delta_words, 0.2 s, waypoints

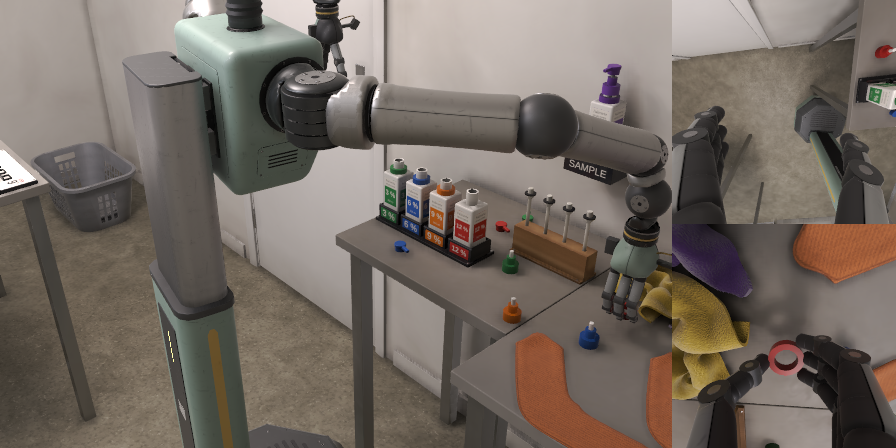R 534 817 1125, 0 100 0, -65 0 -76, 36, tips 0 -25 145, 23 22 146, 0 28 147, -23 22 146. L -35 563 1847, 0 100 0, 48 0 -88, 126, tips 0 76 145, 23 -74 147, 0 -74 147, -23 -74 147. Base. Camera 1720, -2 48 88, 100 3 0

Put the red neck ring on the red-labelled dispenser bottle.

R right 0 tipaway 0 close 15t500502499i500500500m500495499r500500500 L right 0 tipaway 0 B500500500
